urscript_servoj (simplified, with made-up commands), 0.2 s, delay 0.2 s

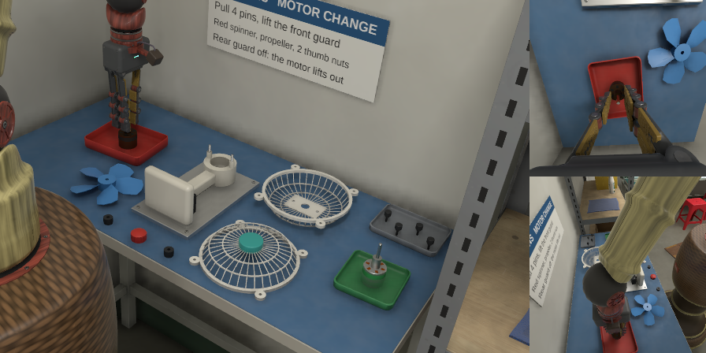R joints -36 27 33 82 1 38 -66, 519 356 873, -2 0 -100, -98 -20 2, 27. Torso joints 248. Base. Camera -216 -705 1565, 63 56 -54, 70 -71 9
servoj([-0.6249, 0.4734, 0.5687, 1.4393, 0.0107, 0.6704, -1.1546])
rq_move(203)
set_torso([0.248])
set_base([0.000, 0.000, 0.0000])

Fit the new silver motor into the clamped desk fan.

servoj([-0.5822, 0.3791, 0.5511, 1.4955, 0.0098, 0.7272, -1.1963])
set_base([0.000, 0.000, 0.0002])
